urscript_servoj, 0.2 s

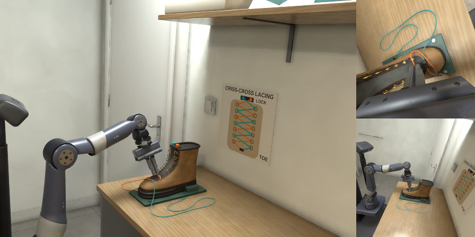R joints -9 14 58 -20 94 102, 503 -8 110, 28 -30 -91, -94 8 -32, 4. Torso joints 172. Base. Camera -205 -1167 642, 56 80 -21, 83 -56 6
servoj([-0.1496, 0.2361, 1.0170, -0.3424, 1.6344, 1.7862])
rq_move(247)
set_torso([0.172])
set_base([0.000, 0.000, 0.0000])

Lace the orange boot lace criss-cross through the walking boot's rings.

servoj([-0.0799, 0.2162, 1.0328, -0.1855, 1.5872, 1.6925])
rq_move(255)
set_base([0.000, 0.000, 0.0002])
